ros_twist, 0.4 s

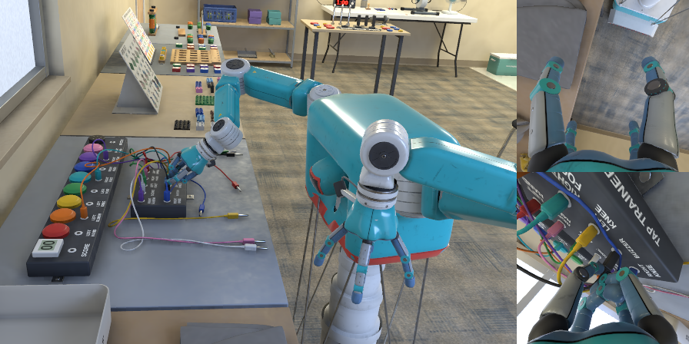R 503 -251 862, 74 -8 -67, 10 100 -1, 2, tips 0 -7 124, -12 0 96, 0 9 123, 18 0 75. L 233 458 1026, 0 0 -100, -50 -87 0, 126, tips 0 73 123, 73 0 123, 0 -73 123, -73 0 123. Base. Camera 577 1105 1506, -22 -89 -41, -98 21 6

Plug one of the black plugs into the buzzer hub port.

right_twist: {linear: {x: 0.000, y: -0.001, z: -0.044}, angular: {x: 0.00, y: 0.00, z: 0.00}}
right_gripper: {position: 0.000}
right_thumb: {thumb_x: 0.000, thumb_y: -0.054, thumb_z: 0.031}
right_index: {index_x: 0.000, index_y: 0.000, index_z: 0.000}
right_middle: {middle_x: 0.000, middle_y: 0.015, middle_z: 0.014}
right_ring: {ring_x: 0.000, ring_y: 0.000, ring_z: 0.000}
left_twist: {linear: {x: -0.002, y: 0.000, z: 0.000}, angular: {x: 0.00, y: 0.00, z: 0.00}}
left_gripper: {position: 0.126}
left_thumb: {thumb_x: 0.000, thumb_y: 0.000, thumb_z: 0.000}
left_index: {index_x: 0.000, index_y: 0.000, index_z: 0.000}
left_middle: {middle_x: 0.000, middle_y: 0.000, middle_z: 0.000}
left_ring: {ring_x: 0.000, ring_y: 0.000, ring_z: 0.000}
cmd_vel: {linear: {x: 0.000, y: 0.000}, angular: {z: 0.000}}
